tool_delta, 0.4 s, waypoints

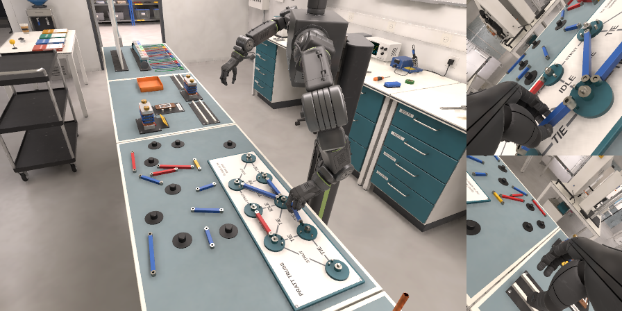R -6 514 1444, 0 100 0, -83 0 -56, 31, tips 13 17 105, 20 61 106, 5 61 105, -9 34 55, -18 33 50. L 231 689 729, -7 100 -3, 98 8 18, 6, tips 11 -36 102, 18 -55 107, 3 -55 107, -8 -34 56, -18 -33 50. Base. Camera 737, 2 55 83, 100 -3 0

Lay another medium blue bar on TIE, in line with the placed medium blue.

R500500500500500500499t500499500i500500500m500500500r500500500l500500500 L505502502512497489494t500482491i500506499m501513495r500500500l500500500 B500500500
